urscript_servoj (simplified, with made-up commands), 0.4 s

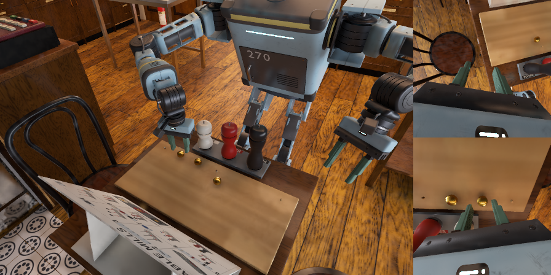R joints 106 32 -89 93 79 -85 46, 530 -148 814, 0 1 -100, 26 -97 -1, 42. L joints 119 77 -89 121 -98 64 -160, 503 337 946, 43 -21 -88, -43 -90 0, 50. Torso joints 388. Base. Camera 1007 301 1430, -61 -43 -66, -54 84 -5
right: servoj([1.8422, 0.5615, -1.5490, 1.6268, 1.3805, -1.4791, 0.8087])
right: rq_move(158)
left: servoj([2.0701, 1.3483, -1.5472, 2.1079, -1.7186, 1.1198, -2.7956])
left: rq_move(138)
set_torso([0.388])
set_base([0.000, 0.000, 0.0000])

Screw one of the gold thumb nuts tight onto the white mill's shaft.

right: servoj([1.8400, 0.5575, -1.5512, 1.6150, 1.3792, -1.4798, 0.8015])
set_base([0.000, 0.000, -0.0001])
